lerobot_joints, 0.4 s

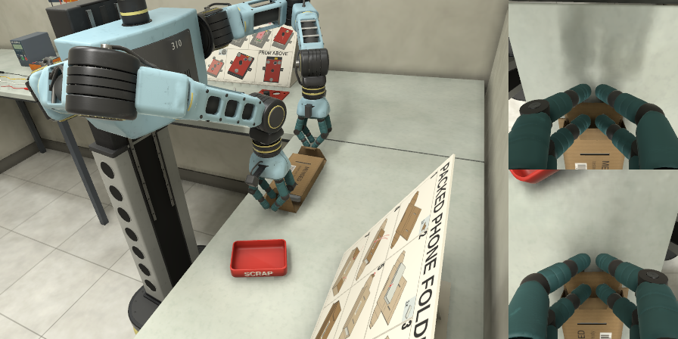R joints 109 19 -122 106 -77 59 71, 409 -32 45, -1 5 -100, -99 -13 0, 4, tips 19 -10 131, 19 10 131, -19 10 131, -19 -10 131. L joints 102 70 -117 128 -95 73 65, 372 241 46, 1 -5 -100, 99 13 0, 3, tips 18 10 131, 19 -10 131, -19 -10 131, -19 10 131. Torso joints 666. Base. Camera 787 -584 572, -51 66 -55, 83 55 -10
{"right_j1.pos": 108.9, "right_j2.pos": 19.0, "right_j3.pos": -121.9, "right_j4.pos": 105.8, "right_j5.pos": -77.1, "right_j6.pos": 58.8, "right_j7.pos": 70.8, "right_grip.pos": 4, "right_thumb_x.pos": 18.9, "right_thumb_y.pos": -10.2, "right_thumb_z.pos": 131.0, "right_index_x.pos": 18.6, "right_index_y.pos": 10.3, "right_index_z.pos": 131.1, "right_middle_x.pos": -18.6, "right_middle_y.pos": 10.4, "right_middle_z.pos": 131.0, "right_ring_x.pos": -18.6, "right_ring_y.pos": -10.1, "right_ring_z.pos": 130.9, "left_j1.pos": 102.1, "left_j2.pos": 69.7, "left_j3.pos": -116.7, "left_j4.pos": 127.9, "left_j5.pos": -95.1, "left_j6.pos": 72.9, "left_j7.pos": 65.3, "left_grip.pos": 3, "left_thumb_x.pos": 18.2, "left_thumb_y.pos": 9.5, "left_thumb_z.pos": 131.5, "left_index_x.pos": 18.6, "left_index_y.pos": -9.9, "left_index_z.pos": 131.3, "left_middle_x.pos": -18.6, "left_middle_y.pos": -10.5, "left_middle_z.pos": 131.1, "left_ring_x.pos": -18.6, "left_ring_y.pos": 10.1, "left_ring_z.pos": 130.9, "t1.pos": 666.0, "forward.pos": 0.0, "left.pos": 0.0, "turn_left.pos": 0.0}

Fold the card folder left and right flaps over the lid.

{"right_j1.pos": 106.7, "right_j2.pos": 14.6, "right_j3.pos": -124.5, "right_j4.pos": 102.9, "right_j5.pos": -79.8, "right_j6.pos": 59.4, "right_j7.pos": 73.1, "right_grip.pos": 4, "right_thumb_x.pos": 18.9, "right_thumb_y.pos": -10.2, "right_thumb_z.pos": 131.0, "right_index_x.pos": 18.6, "right_index_y.pos": 10.4, "right_index_z.pos": 131.6, "right_middle_x.pos": -18.6, "right_middle_y.pos": 11.3, "right_middle_z.pos": 131.2, "right_ring_x.pos": -18.6, "right_ring_y.pos": -11.0, "right_ring_z.pos": 131.9, "left_j1.pos": 99.0, "left_j2.pos": 65.9, "left_j3.pos": -118.7, "left_j4.pos": 125.9, "left_j5.pos": -99.8, "left_j6.pos": 72.6, "left_j7.pos": 68.4, "left_grip.pos": 3, "left_thumb_x.pos": 18.3, "left_thumb_y.pos": 9.5, "left_thumb_z.pos": 131.5, "left_index_x.pos": 18.6, "left_index_y.pos": -10.2, "left_index_z.pos": 131.1, "left_middle_x.pos": -18.6, "left_middle_y.pos": -10.9, "left_middle_z.pos": 131.1, "left_ring_x.pos": -18.6, "left_ring_y.pos": 10.3, "left_ring_z.pos": 131.4, "t1.pos": 666.1, "forward.pos": -0.1, "left.pos": 0.1, "turn_left.pos": 0.0}
